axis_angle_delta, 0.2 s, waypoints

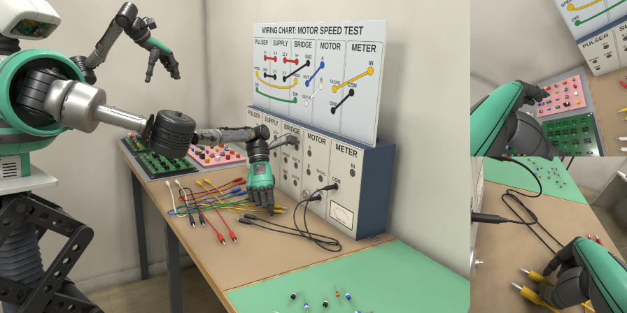R 512 -493 15, 12 -16 -98, -80 -60 0, 5, tips 15 33 124, 16 62 126, 6 43 74, -10 40 66, -21 39 60. L 488 -39 353, 0 0 -100, -100 0 0, 96, tips 15 12 123, 21 -106 124, 4 -106 125, -13 -107 122, -28 -104 102. Base. Camera -292 -1152 510, 67 67 -31, 70 -71 -1

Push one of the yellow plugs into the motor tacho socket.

right position: 0.1 0.0 -0.2; rotation: 0.73 -0.63 0.28 0.1; gripper: 0.0; thumb: 0.0 0.3 0.0; index: 0.1 -0.7 -0.1; ring: 0.0 0.0 -0.1; little: 0.0 0.0 0.0
left position: 0.0 0.0 0.0
base: 0.0 0.0 0.0
